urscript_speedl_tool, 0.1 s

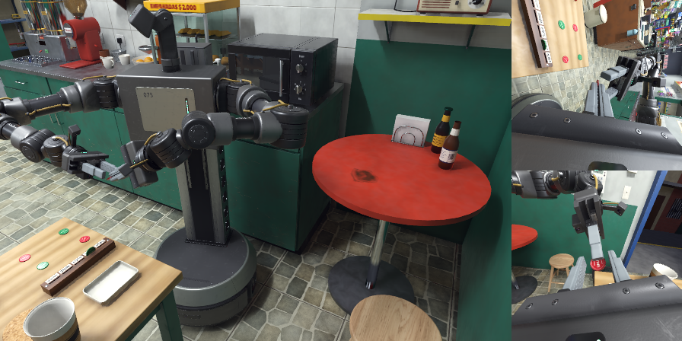R -403 464 786, 86 8 -51, -45 -37 -81, 41. L -381 466 772, -83 50 24, -32 -79 53, 1. Base. Camera 1492, -1 51 86, 100 2 0

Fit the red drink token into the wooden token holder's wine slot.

speedl(in_tool([-0.119, 0.018, -0.178, 0.00, 0.00, 0.00]), a=5) # right
rq_move(159) # right
speedl(in_tool([0.000, 0.000, 0.000, 0.00, 0.00, 0.00]), a=5) # left
rq_move(255) # left
set_base([0.000, 0.000, 0.00])
